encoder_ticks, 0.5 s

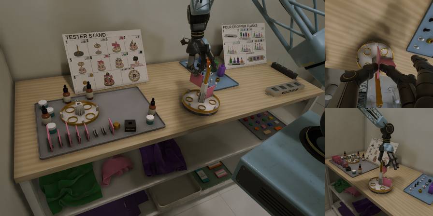R joints -13 50 -39 96 25 52 53, 706 -201 172, -16 -12 -98, 7 -99 11, 0, tips 0 -13 175, 30 95 176, 0 9 177, -30 98 175. Torso joints 583. Camera 40 601 684, 60 -53 -60, -60 -79 10
1903,2613,1608,3135,2331,2639,2648,0,0,-13,175,30,95,176,0,9,177,-30,98,175,583

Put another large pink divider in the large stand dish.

1913,2621,1621,3146,2341,2621,2637,0,0,-3,171,30,94,176,0,-5,170,-30,97,176,583
